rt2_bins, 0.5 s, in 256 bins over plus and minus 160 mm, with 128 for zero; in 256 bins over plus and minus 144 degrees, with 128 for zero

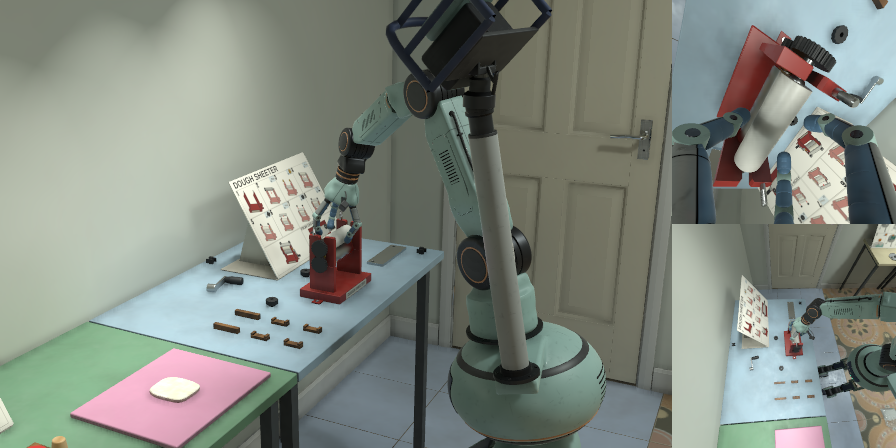R 424 -279 166, 30 -5 -95, 94 -15 30, 63, tips 0 -51 147, 29 17 147, -29 17 146. Base. Camera -243 1690 835, 30 -91 -30, -95 -31 -1

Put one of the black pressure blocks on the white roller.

0 98 90 169 130 127 120 142 128 128 128 128 128 128 128 128 128 128 128 128
